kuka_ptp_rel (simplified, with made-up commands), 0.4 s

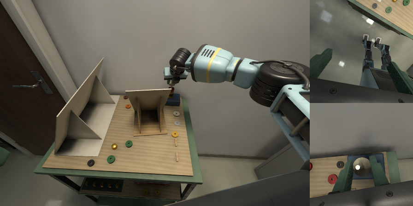R joints 107 27 -99 64 -111 61 53, 714 -237 162, 53 -8 -85, -14 -99 0, 33. L joints 151 59 -91 131 -47 102 -103, 260 240 388, 0 0 -100, 0 -100 0, 110. Torso joints 482. Base. Head -12 43. Camera 140 -17 560, 72 -15 -68, -21 -98 0

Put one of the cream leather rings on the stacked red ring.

R: PTP_REL {A1 -2.39, A2 -0.54, A3 -0.50, A4 -1.10, A5 -1.44, A6 -2.18, A7 0.75}
R: GRIP(46.7)
